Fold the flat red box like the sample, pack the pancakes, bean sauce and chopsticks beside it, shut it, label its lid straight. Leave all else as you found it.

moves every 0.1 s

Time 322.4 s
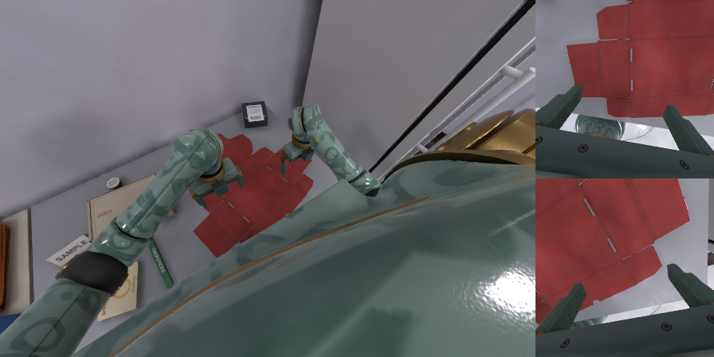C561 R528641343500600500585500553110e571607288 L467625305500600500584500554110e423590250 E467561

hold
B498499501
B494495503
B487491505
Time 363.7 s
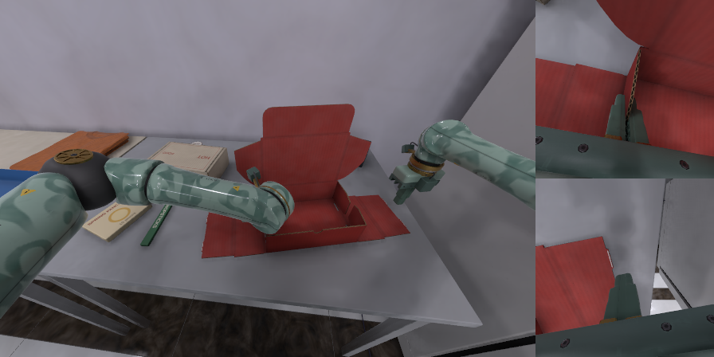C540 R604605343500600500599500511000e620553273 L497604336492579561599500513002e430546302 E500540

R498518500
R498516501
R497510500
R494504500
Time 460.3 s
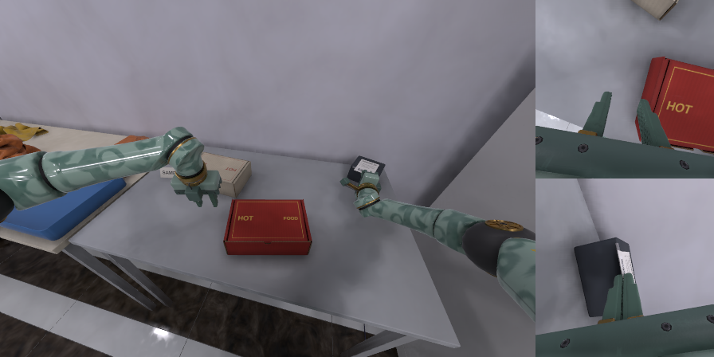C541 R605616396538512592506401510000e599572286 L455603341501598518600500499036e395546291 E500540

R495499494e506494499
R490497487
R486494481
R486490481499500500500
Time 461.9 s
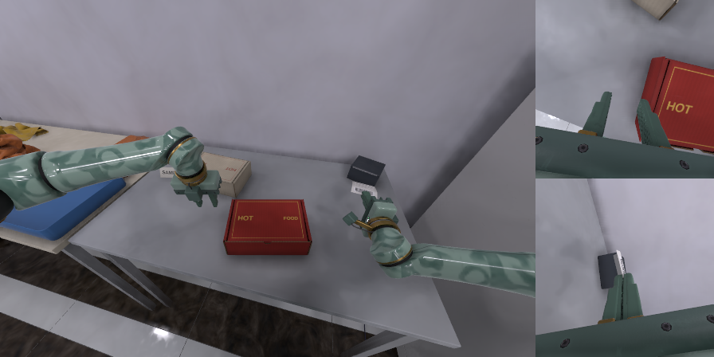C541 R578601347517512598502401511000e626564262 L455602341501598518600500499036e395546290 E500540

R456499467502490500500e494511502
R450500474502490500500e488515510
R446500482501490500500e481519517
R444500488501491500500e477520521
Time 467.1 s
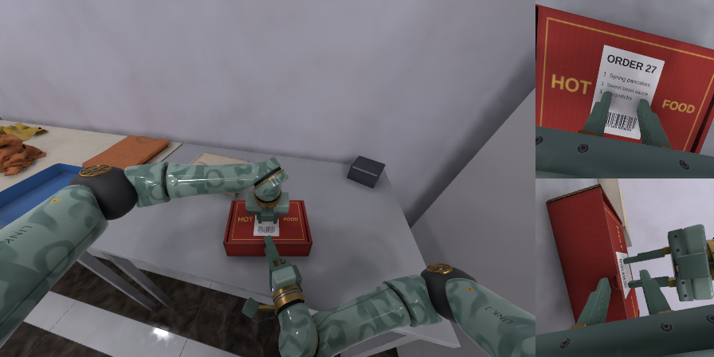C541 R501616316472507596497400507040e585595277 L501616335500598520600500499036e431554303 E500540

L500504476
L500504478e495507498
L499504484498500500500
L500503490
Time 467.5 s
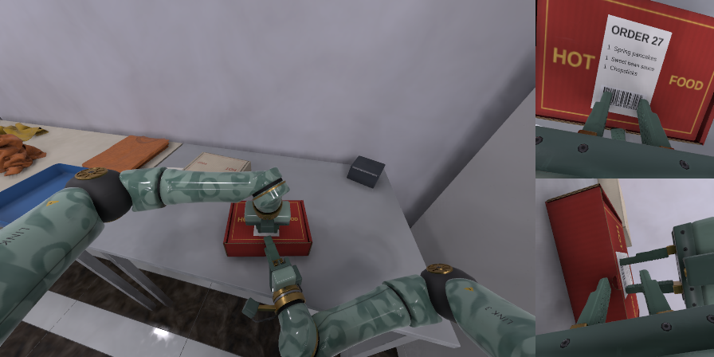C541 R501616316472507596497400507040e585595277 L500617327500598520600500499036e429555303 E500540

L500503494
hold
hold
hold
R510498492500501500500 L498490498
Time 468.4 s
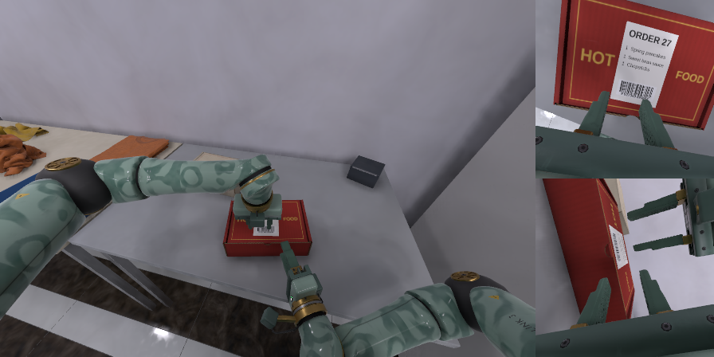C541 R515614311476508597498400508040e596593272 L493608325500598519600500499041e421550302 E500540

R551493494499506500500e541482482 L452485501501499500503
R552493494499506499500e539480480 L452486500
R548493494499505499500e535479480 L453485501501499500503
R530496496500504500500e522486487 L452486501
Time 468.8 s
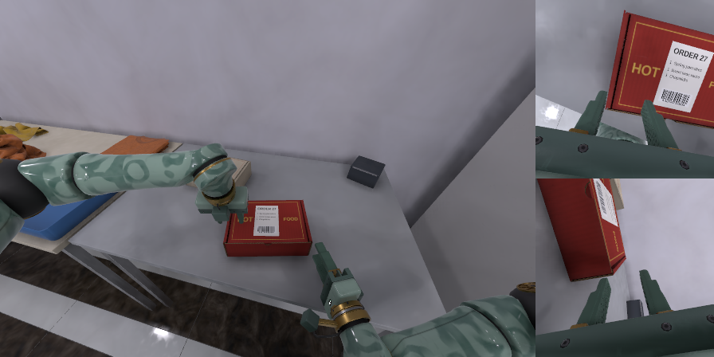C541 R534611308483510598497401510040e613585264 L475603326501598520600499500047e402545295 E500540

R511499498 L452486501500500501503
L452486501501500501500
L455488501
L472492500
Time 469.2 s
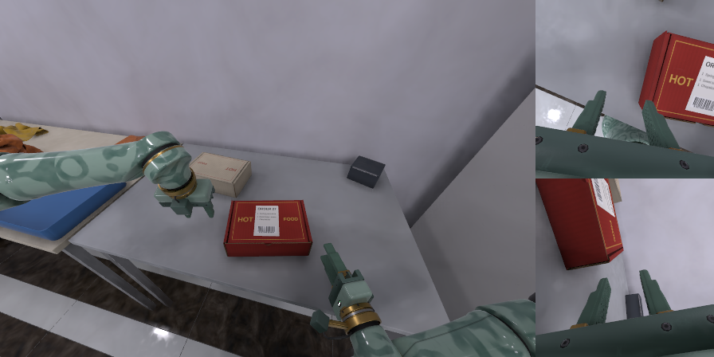C541 R539611307485510598498400510040e615583263 L453596327501598522600499500050e387542284 E500540

L490497500
hold
L501500500500499500500
L500499499
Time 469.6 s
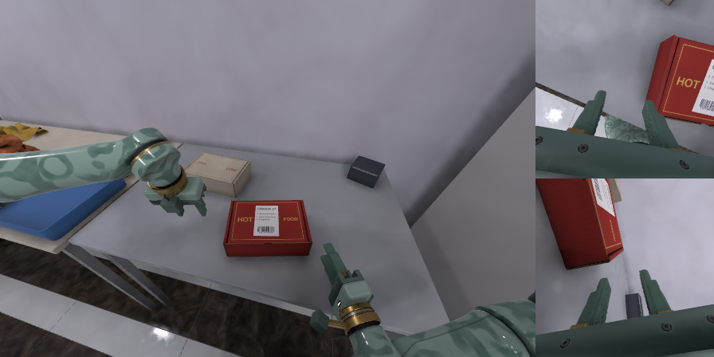C541 R539611307485510598498400510040e615584263 L450595327500598522600500500050e385541282 E500540

hold
hold
R500499500
hold
hold
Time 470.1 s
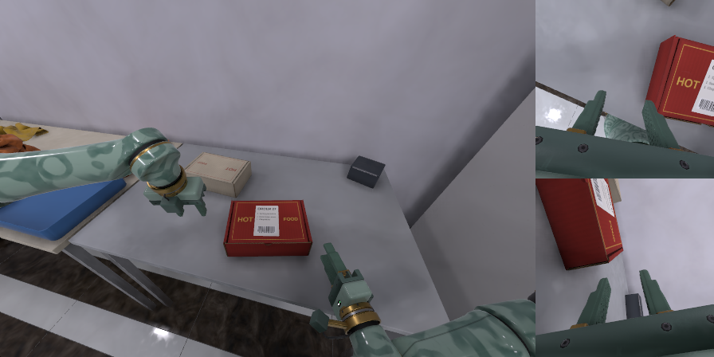C541 R539611307485510598498400510040e615584263 L450595326500598522600499501050e385541282 E500540

hold
hold
hold
hold
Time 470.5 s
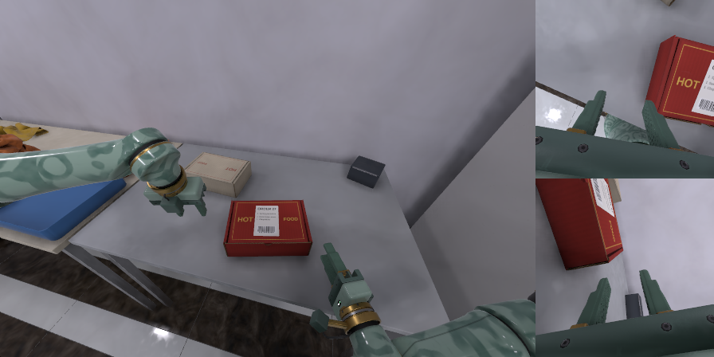C541 R539611307485510598498400510040e615584263 L450595326500598522600499501050e385541282 E500540

hold
hold
hold
hold
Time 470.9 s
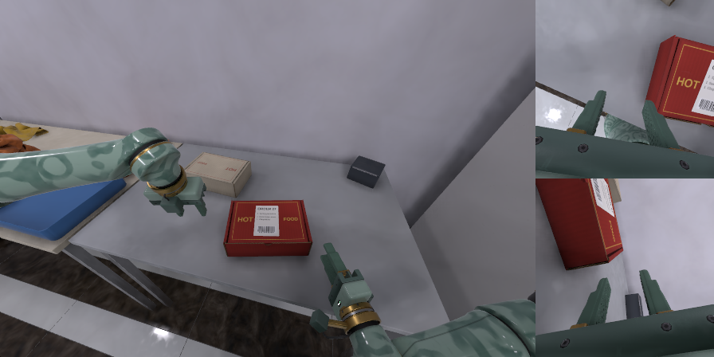C541 R539611307485510598498400510040e615584263 L450595326500598522600499501050e385541282 E500540

done
